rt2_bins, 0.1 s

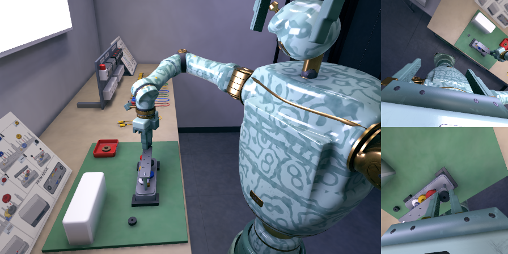R 389 -359 133, 1 -1 -100, -71 -71 0, 23. L 299 107 594, 17 0 -99, 0 -100 0, 110. Base. Camera 594 389 631, -40 -78 -48, -90 44 4

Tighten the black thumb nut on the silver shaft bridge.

0 128 128 128 128 128 128 229 128 128 128 128 128 128 0 128 128 128
